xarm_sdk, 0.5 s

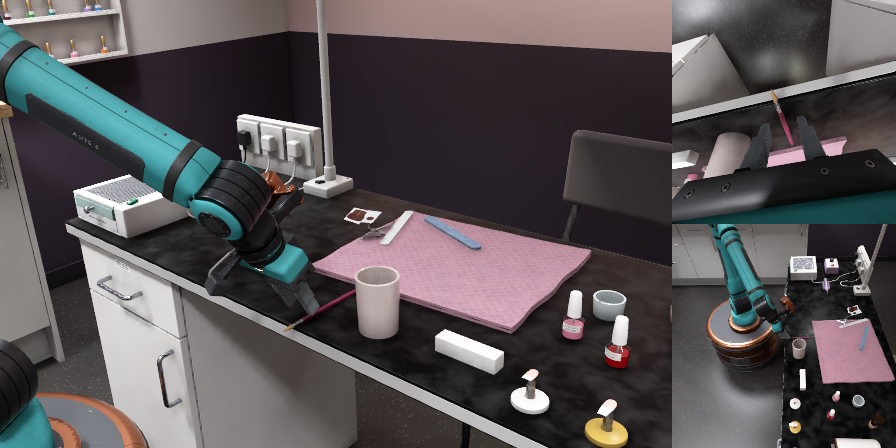R 597 -36 37, 34 33 -88, -70 71 0, 36. Camera 635 -939 529, 2 93 -38, 100 -4 -5
arm.set_servo_cartesian([596.8, -35.7, 37.4, -179.7, 28.5, -135.3])
arm.set_gripper_position(279)

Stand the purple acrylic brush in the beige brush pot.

arm.set_servo_cartesian([603.0, -29.9, 21.9, -179.9, 28.5, -134.7])
